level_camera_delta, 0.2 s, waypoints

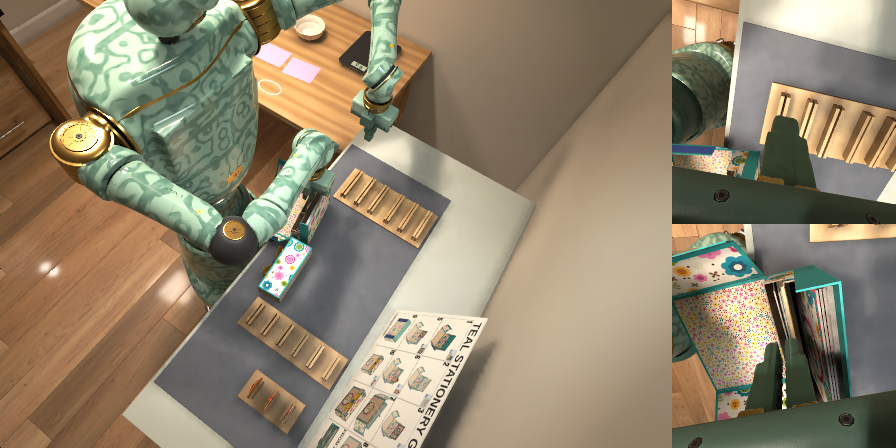R -8 952 572, -4 100 1, 92 4 -40, 5. L 149 879 723, -1 100 0, 83 1 -55, 0. Base. Camera 1875, 6 89 46, 100 -7 0

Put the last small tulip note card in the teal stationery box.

R500487500500500500510 L500500500 B500500500
